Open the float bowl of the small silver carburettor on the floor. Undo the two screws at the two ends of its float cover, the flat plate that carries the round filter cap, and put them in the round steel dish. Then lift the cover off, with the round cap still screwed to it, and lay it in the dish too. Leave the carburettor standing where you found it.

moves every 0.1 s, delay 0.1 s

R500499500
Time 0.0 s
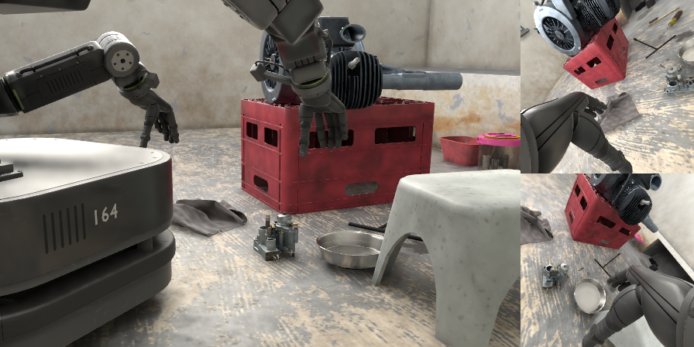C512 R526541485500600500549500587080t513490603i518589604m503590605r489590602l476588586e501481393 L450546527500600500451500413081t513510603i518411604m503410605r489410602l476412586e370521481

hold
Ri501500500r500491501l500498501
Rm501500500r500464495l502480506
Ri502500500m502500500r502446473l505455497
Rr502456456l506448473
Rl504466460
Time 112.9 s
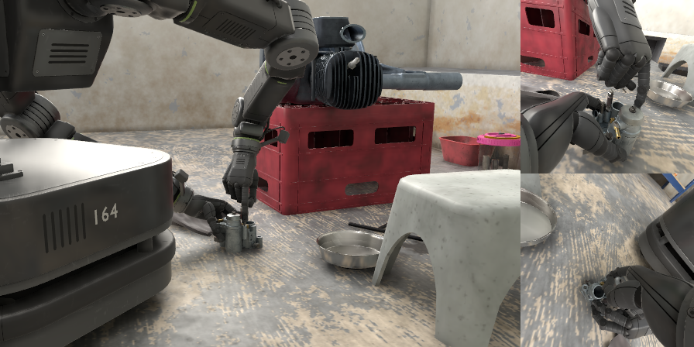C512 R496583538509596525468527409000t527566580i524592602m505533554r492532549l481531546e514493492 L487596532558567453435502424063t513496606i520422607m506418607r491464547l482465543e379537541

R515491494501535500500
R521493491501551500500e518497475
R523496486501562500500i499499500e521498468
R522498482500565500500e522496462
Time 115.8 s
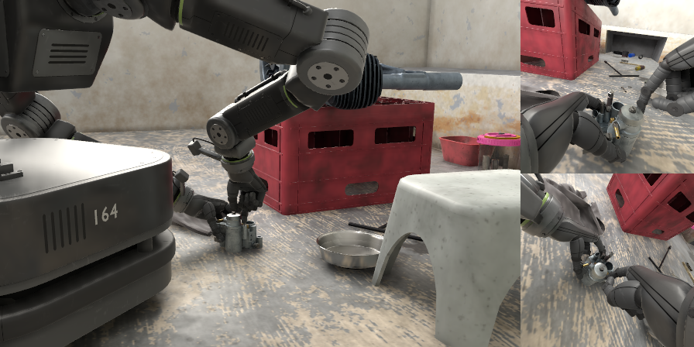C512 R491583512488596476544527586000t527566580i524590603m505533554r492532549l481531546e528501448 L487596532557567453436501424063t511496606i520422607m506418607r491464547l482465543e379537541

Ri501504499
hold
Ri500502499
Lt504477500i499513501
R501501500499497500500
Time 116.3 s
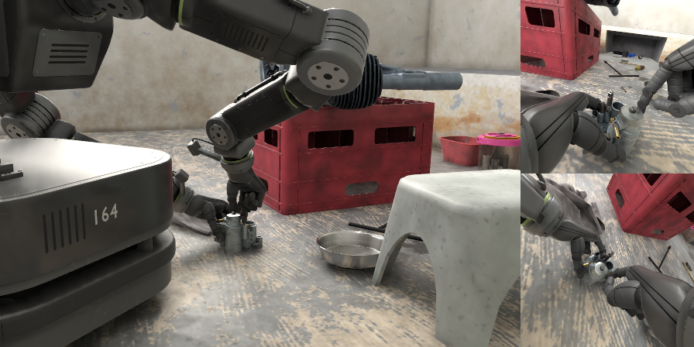C512 R491583511488596477544526586000t527566580i524592603m505533554r492532549l481531546e528501448 L487596532557567453435501424063t511496606i520422607m506418607r491464547l482465543e379537541

R508501499499482500500i501504498
R516501498499464500500i501504498
R522501500499451500500e507477496
R524501503499445500500e507475504
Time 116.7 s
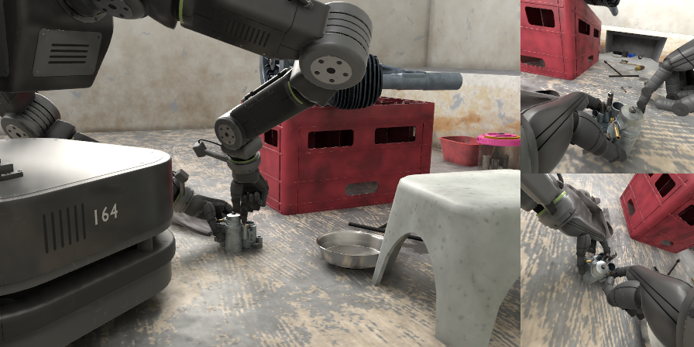C512 R494583511494596474522527594000t527566580i524592602m505533554r492532549l481531546e529499446 L487596532557567453435501424063t512496606i520422607m506418607r491464547l482465543e379537541

R524501508499444500500e506475514 Lt505477500
R523501511499444500500
R521500515500444500500
R518500518500444500500
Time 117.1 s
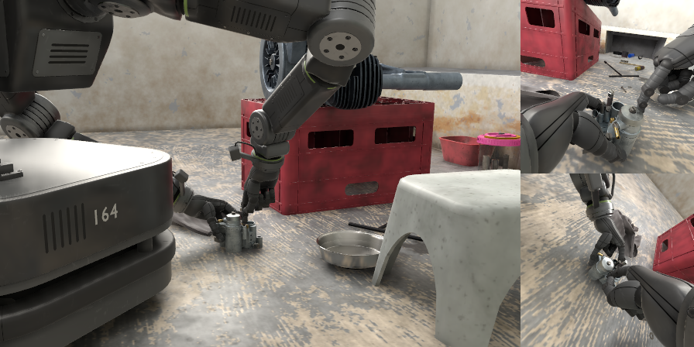C512 R502583513511596475461527588000t527566580i524593601m505533554r492532549l481531546e531491449 L487596532558567453435502424063t512496606i520422607m506418607r491464547l482465543e379537541

R515500521500444499500
R511500523500444499500
R506500525499444499500i501501500
R502501525499443500500e487511541
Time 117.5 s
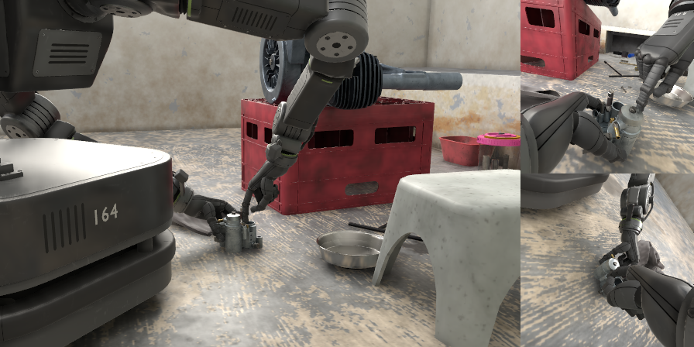C512 R508583520524596487416527546000t527566580i524594601m505533554r492532549l481531546e530490459 L487596532557567453435502424063t512496606i520422607m506418607r491464547l482465543e379537541

R497501525499443500500i501500500e485509543
R494501524500443500500e483508543
R490501523500444499500e481507542
R487500521500444499500i501500500e480504539
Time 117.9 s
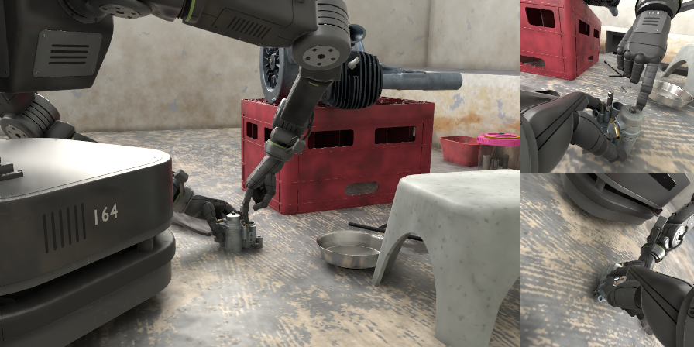C512 R507583529526596504405527484000t527566580i524593602m505533554r492532549l481531546e526493472 L487596532558567453435502424063t512496606i520422607m506418607r491464547l482465543e379537541

R483500519500443499500e479504537
R481501516501443499500e480502533
R478501513501443499500e481499529
R478501509501447499500e483496526
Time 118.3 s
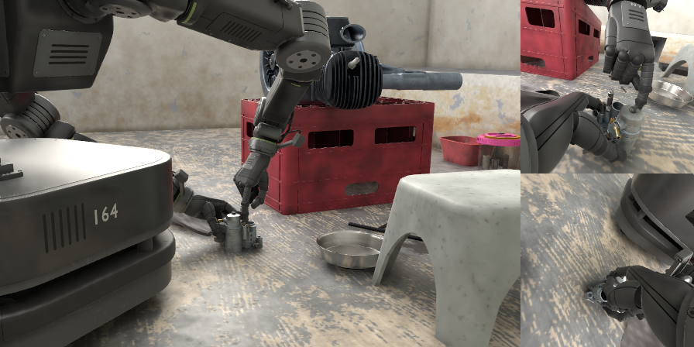C512 R501583536518596520434527430000t527566580i524592602m505533554r492532549l481531546e519494485 L487596532558567453435502424063t512496606i520422607m506418607r491464547l482465543e379537541

R484501505500462499500e487495520 Lt506477500m497522497
R492501502500479499500
hold
hold
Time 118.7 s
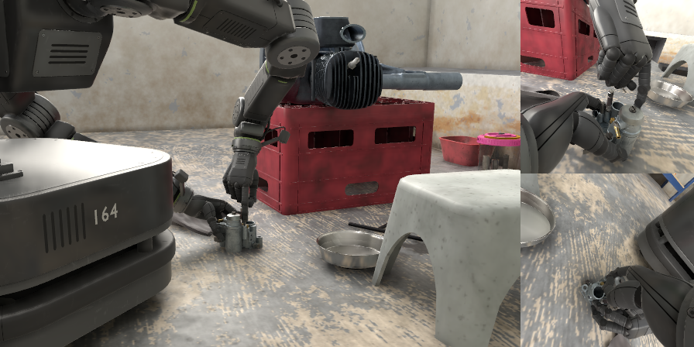C512 R496583538509596525468527409000t527566580i524592602m505533554r492532549l481531546e515493492 L487596532558567453435502424063t513496606i520422607m506418607r491464547l482465543e379537541

Ri501502499
R501501500501501500500
R503496500501508500500
R508492498501518500500
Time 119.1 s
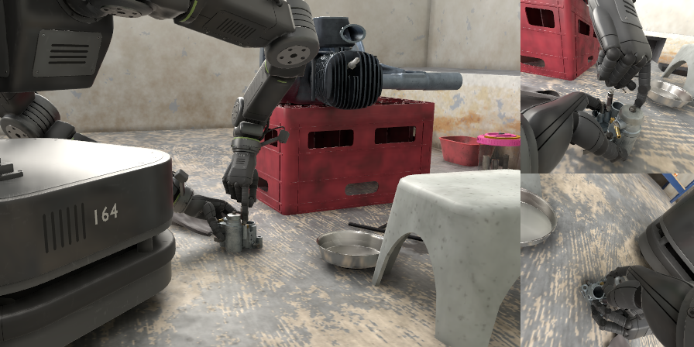C512 R496583538509596525468527409000t527566580i524592602m505533554r492532549l481531546e514493492 L487596532558567453435502424063t514496606i520422607m506419607r491464547l482465543e379537541

R515491495501535500500
R521493491501551500500i500501500e518497475 Lt501477499
R523496486501561500500i499499501e521497468
R522498481500565500500e522495463
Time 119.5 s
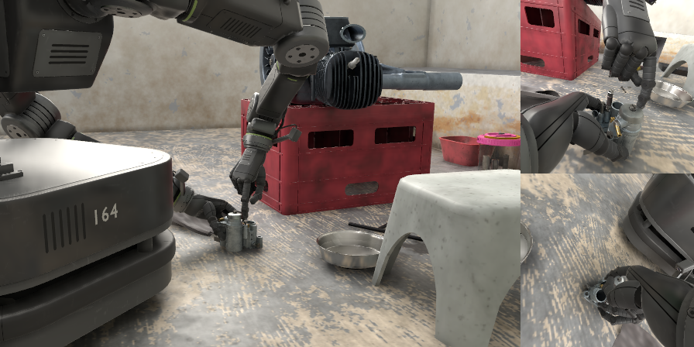C512 R501581536519596520433527431000t527566580i525594601m505533554r492532549l481531546e518492487 L487596532557567452435501424062t515495606i520422607m505419607r491464547l482465543e379537541

R518498477500566500500
R514499474500567500500 Lt500479499
R508499472500567500500e519492453
R502500471500566500500e516488454
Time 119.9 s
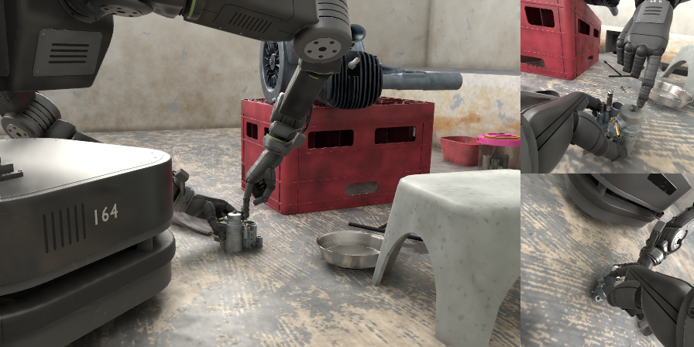C512 R508580528528596500404528498000t527566580i524592602m505533554r492532549l481531546e526490473 L487596532557567452435501424061t515494606i520422607m505419607r491464547l482465543e379536541

R496499471501566501500e513485458 Lt499479500m499522497
R490500471501566501500e510493455
R484499474501567501500e506504454
R479499477500567501500e502514457
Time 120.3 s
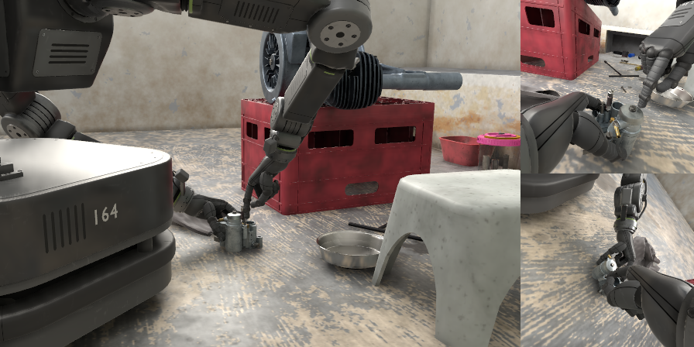C512 R506581517521596481430528566000t527566580i524592602m505533554r492532549l481531546e531486458 L487596532557567452435501424062t513495606i520422607m506419607r491464547l482465543e379537541

R476499483500567501500
R474499488501567500500
R472501494501568500500
R472502499502564499500
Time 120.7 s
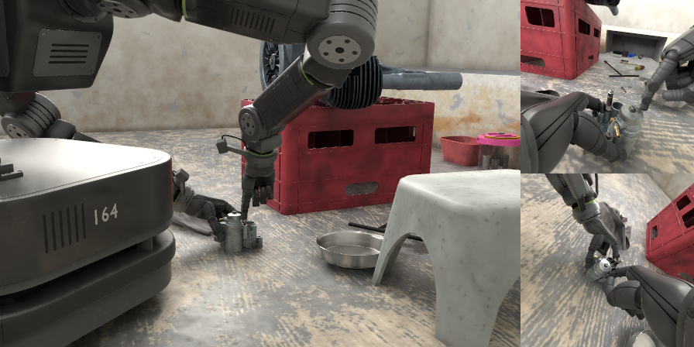C512 R497580511501596471497529596000t527566580i524592602m505533554r492532549l481531546e531492446 L487596532557567452436501424063t513496606i520422607m506419607r491464547l482465543e379536541

R480504501501546499500
R490505501501525499500
R497505501
R499505500
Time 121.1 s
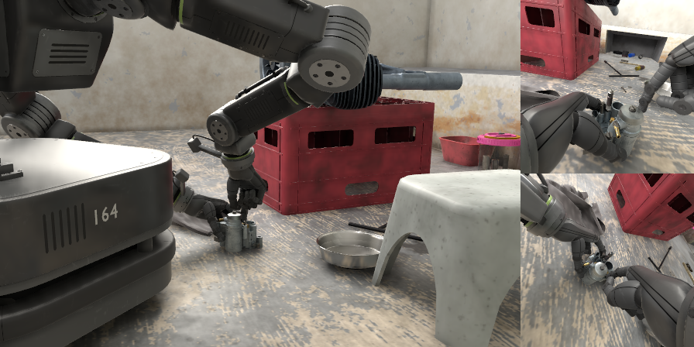C512 R491582511487596476544528585000t527566580i524592602m505533554r492532549l481531546e528500447 L487596532557567452436501424063t513496606i520422607m506419607r491464547l482465543e379536541

R500503501
R500502501e500499505
R501502502i500501499
hold
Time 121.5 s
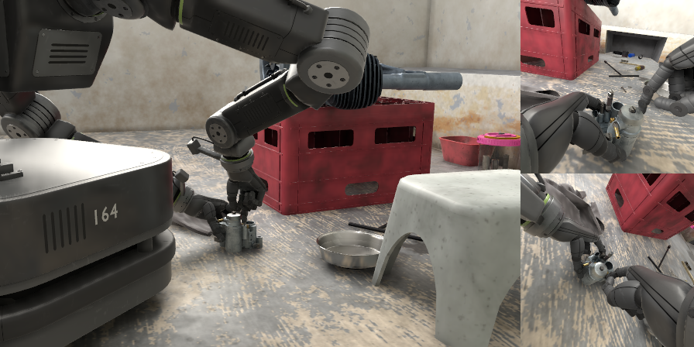C512 R491582511488596476545527585000t527566580i524591603m505533554r492532549l481531546e528501448 L487596532557567453435501424063t511496606i520422607m506419607r491464547l482465543e379537541

R501502501
hold
R500501499
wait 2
R499501499i500502499
hold
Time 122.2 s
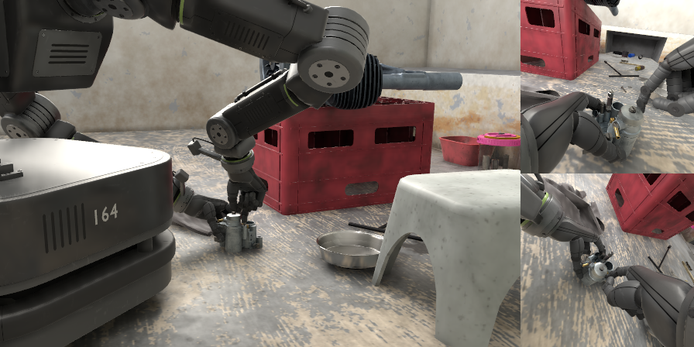C512 R491583511488596476545527585000t527566580i524591602m505533554r492532549l481531546e528500449 L487596532557567453435501424063t511496606i520422607m506419607r491464547l482465543e379537541

Ri500503499
hold
R502501499499497500500 Lt503477500
R508501499499481500500
R516501498499463500500i501501500
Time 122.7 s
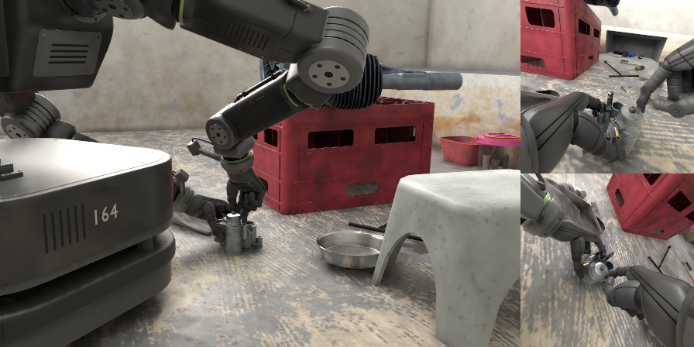C512 R491583511488596476544527586000t527566580i524592602m505533554r492532549l481531546e528500448 L487596532557567453435501424063t511496606i520422607m506419607r491464547l482465543e379537541

R522501500499450500500
R525501503499445500500i501502500e507474503
R524501507499444500500i501502500
R523501511499443500500 Lt505477500
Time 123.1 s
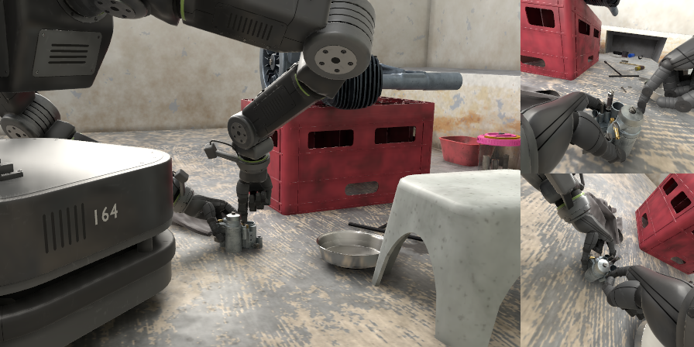C512 R497583511501596473499527596000t527566580i524592602m505533554r492532549l481531546e530494446 L487596532557567453435502424063t511496606i520423607m506418607r491464547l482465543e379537541

R521501515499443500500i501502499
R518501519500443500500i501503499
R515501522500444499500
R511501524500444499500i501502499
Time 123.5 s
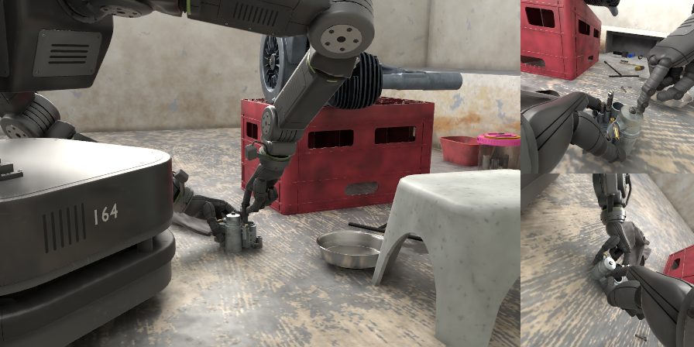C512 R505583516517596479440527575000t527566580i524593602m505533554r492532549l481531546e531488455 L487596532558567453435502424063t511496606i520423607m506418607r491464547l482465543e379537541

R506501524499443499500i501503499
R501501525499443500500
R497501525499443500500e484510543 Lt506477500m497522497
R494501523500446499500i500500499e483508543
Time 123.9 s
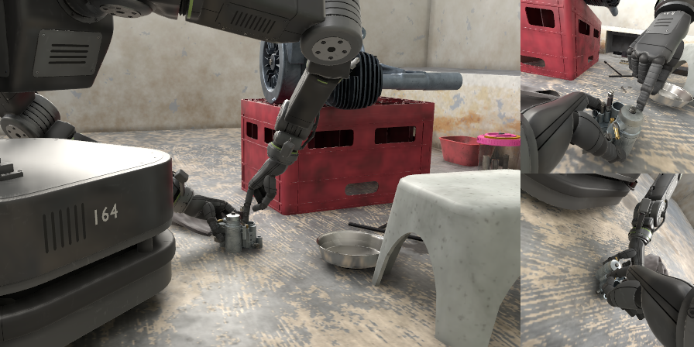C512 R508583524526596494406527522000t527566580i524594602m505533554r492532549l481531546e528491465 L487596532558567453435502424063t511496606i520423607m506418607r491464547l482465543e379537541

R494501516500461499500i500501499
R496501509i500501499
Ri501502498
hold
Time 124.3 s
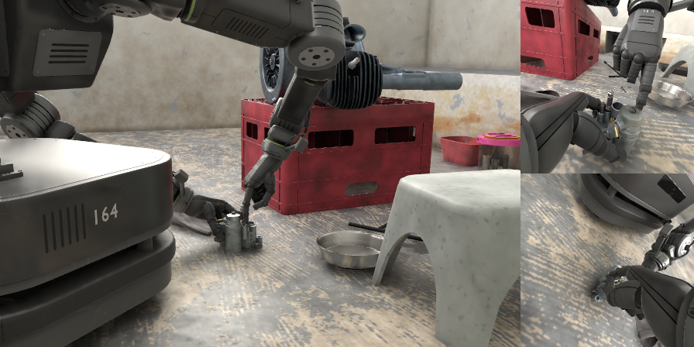C512 R506583531526596507407526475000t527566580i524593602m505533554r492532549l481531546e524493476 L487596532558567452435502424063t512496606i520423607m506419607r491464547l482465543e379537541

Ri501500499
R500500499
R501496498501504499500i501502499
R503490496501509499500
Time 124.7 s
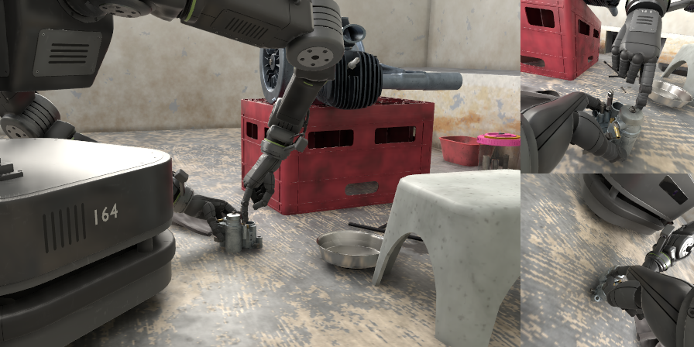C512 R506583531526596507407527474000t527566580i524593601m505533554r492532549l481531546e524493477 L487596532558567452435502424063t513496606i520423607m506419607r491464547l482465543e379537541

R505480494501515499500
R506473494500517500500i500499501
R504477495500513500500i499498502
hold
